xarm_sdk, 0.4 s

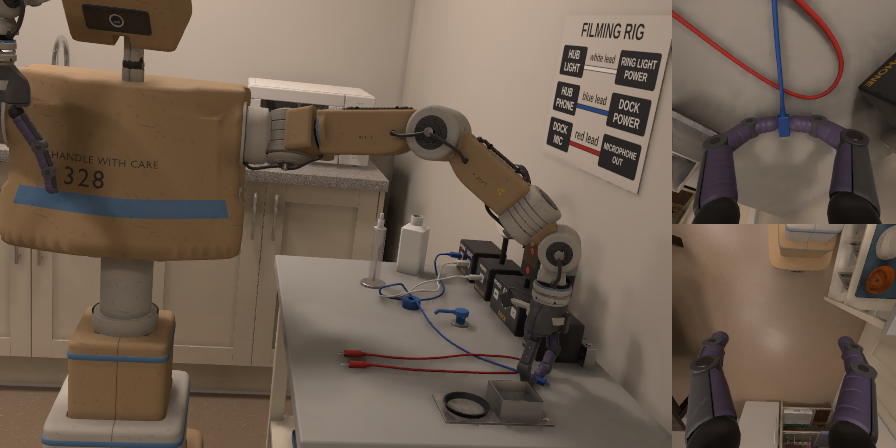R 392 -120 297, 0 0 -100, 0 100 0, 126, tips 0 -74 146, 0 74 147. L 319 709 0, -1 2 -100, -66 75 2, 10, tips 0 13 130, 0 -13 131. Base. Camera 1356 180 533, -95 15 -26, 13 99 11
right.set_servo_cartesian([391.5, -120.0, 296.8, -179.9, -0.1, -180.0])
right.set_gripper_position(850)
right.move_thumb(0.0, -74.4, 146.1)
right.move_index(0.0, 73.6, 146.7)
left.set_servo_cartesian([318.5, 709.1, -0.4, 178.9, 0.2, -138.8])
left.set_gripper_position(65)
left.move_thumb(0.0, 13.1, 130.2)
left.move_index(0.0, -13.1, 131.1)
base.move(0.0, 0.0, 0.0)

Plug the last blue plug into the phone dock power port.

right.set_servo_cartesian([391.5, -119.7, 296.8, -179.9, -0.1, -180.0])
left.set_servo_cartesian([318.9, 709.2, 5.8, 178.9, 0.2, -138.8])
left.set_gripper_position(0)
left.move_thumb(0.0, -3.0, 118.7)
left.move_index(0.0, 11.5, 112.0)
